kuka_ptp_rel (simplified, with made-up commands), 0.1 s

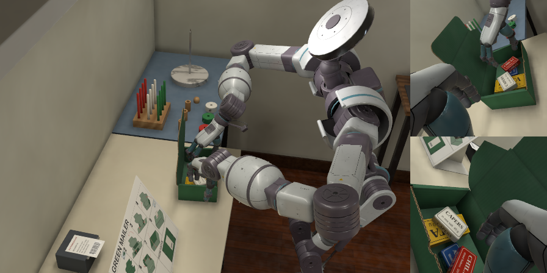R joints 86 52 -83 136 30 -74 55, 553 -82 896, 10 -11 -99, 87 50 3, 78, tips 22 9 153, 29 107 155, 6 107 154. L joints 133 71 -121 126 97 -34 -21, 577 202 987, 11 -5 -99, -38 92 -9, 84, tips 21 -5 153, 30 -110 155, 6 -110 155. Torso joints 467. Base. Camera 655 1572 2243, -5 -80 -60, -100 4 3

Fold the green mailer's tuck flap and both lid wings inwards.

R: PTP_REL {A1 0.76, A2 1.79, A3 0.67, A4 0.46, A5 2.37, A6 2.60, A7 -2.89}
L: PTP_REL {A1 0.04, A2 -0.03, A3 0.01, A4 0.02, A5 -0.04, A6 -0.02, A7 0.08}
L: GRIP(84.5)
